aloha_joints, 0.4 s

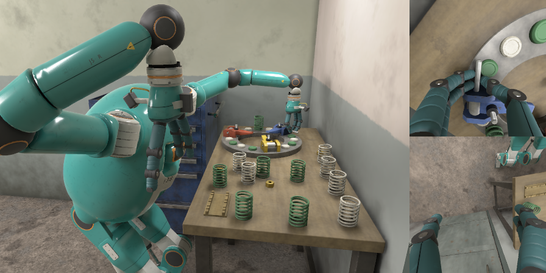R joints 109 120 -44 113 124 -115 -58, 328 -418 1069, 0 0 -100, 0 100 0, 126, tips 0 -75 146, 12 74 147, -12 74 147. L joints 106 96 -84 66 -74 84 -133, 523 581 856, 1 -1 -100, -60 -80 0, 9, tips 0 13 145, 12 -13 146, -12 -13 146. Torso joints 352. Base. Camera 544 -878 1287, -29 90 -31, 95 30 -2
[1.846, 1.677, -1.460, 1.157, -1.293, 1.472, -2.320, 0.07, 0.000, 0.013, 0.145, 0.012, -0.013, 0.146, -0.012, -0.013, 0.146, 1.902, 2.094, -0.767, 1.974, 2.164, -2.012, -1.006, 1.00, 0.000, -0.075, 0.146, 0.012, 0.074, 0.147, -0.012, 0.074, 0.147, 0.352, 0.000, 0.000, 0.000]

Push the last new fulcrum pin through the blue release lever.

[1.849, 1.663, -1.458, 1.145, -1.296, 1.476, -2.316, 0.11, 0.000, 0.015, 0.145, 0.012, -0.015, 0.146, -0.012, -0.015, 0.146, 1.902, 2.094, -0.768, 1.974, 2.164, -2.012, -1.006, 1.00, 0.000, -0.075, 0.146, 0.012, 0.074, 0.147, -0.012, 0.074, 0.147, 0.352, 0.000, 0.000, 0.000]
